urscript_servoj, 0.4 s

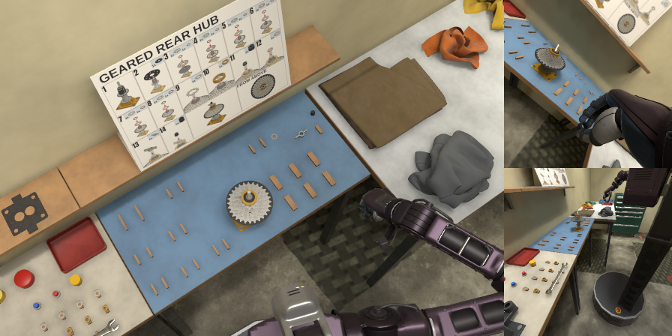R joints 36 93 -39 140 72 -53 29, 367 -246 1012, 1 0 -100, 90 43 1, 9, tips 12 27 105, 20 48 105, 5 49 105, -9 35 48, -18 35 44. Torso joints 686. Base. Camera -15 84 2256, 40 -5 -92, -13 -99 -1
servoj([0.6206, 1.6149, -0.6758, 2.4369, 1.2518, -0.9186, 0.4998])
rq_move(227)
set_thumb([0.012, 0.027, 0.105])
set_index([0.020, 0.048, 0.105])
set_middle([0.005, 0.049, 0.105])
set_ring([-0.009, 0.035, 0.048])
set_little([-0.018, 0.035, 0.044])
set_torso([0.686])
set_base([0.000, 0.000, 0.0000])

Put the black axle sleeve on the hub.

servoj([0.6219, 1.6122, -0.6742, 2.4377, 1.2517, -0.9225, 0.5011])
rq_move(255)
set_thumb([0.013, 0.036, 0.103])
set_index([0.019, 0.043, 0.104])
set_middle([0.005, 0.045, 0.104])
set_ring([-0.009, 0.036, 0.048])
set_little([-0.018, 0.034, 0.044])
set_base([0.013, -0.011, 0.2250])
